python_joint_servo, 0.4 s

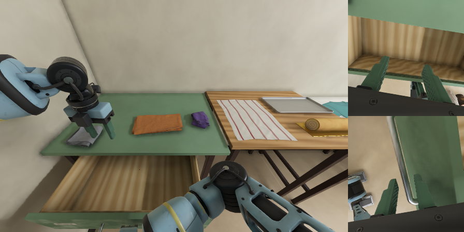R joints 88 -12 -109 111 -147 91 35, 247 150 763, 36 23 -90, 93 -1 37, 28. L joints 132 51 -93 108 -78 95 53, 479 249 1022, 0 0 -100, -8 -100 0, 56. Torso joints 405. Base. Head 0 38. Camera 200 0 1323, 79 0 -62, 0 -100 0
right.servo_j([1.529, -0.202, -1.911, 1.930, -2.557, 1.587, 0.619])
right.gripper.move(0.028)
left.servo_j([2.296, 0.886, -1.619, 1.882, -1.366, 1.663, 0.924])
left.gripper.move(0.056)
torso.move(0.405)
base.move(0.000, 0.000, 0.000)
head.move(0.002, 0.665)

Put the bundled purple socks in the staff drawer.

right.servo_j([1.544, -0.193, -1.659, 1.923, -2.224, 1.748, 0.639])
left.servo_j([2.296, 0.885, -1.619, 1.881, -1.366, 1.663, 0.924])
